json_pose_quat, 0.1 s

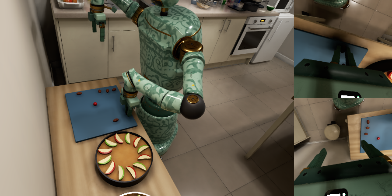R 406 -164 271, 0 0 -100, 0 100 0, 110. L 394 221 27, 0 1 -100, 3 100 1, 15. Base. Camera 730 792 704, -46 -60 -65, -85 50 14
{"right": {"position": [0.406, -0.164, 0.271], "rotation": [0.001, 0.000, -1.000, 0.000], "gripper": 0.110}, "left": {"position": [0.394, 0.221, 0.027], "rotation": [0.000, 0.015, 1.000, 0.003], "gripper": 0.015}, "base": [0.000, 0.000, 0.000]}

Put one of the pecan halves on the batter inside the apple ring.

{"right": {"position": [0.407, -0.164, 0.271]}, "left": {"position": [0.394, 0.221, 0.032], "gripper": 0.013}}
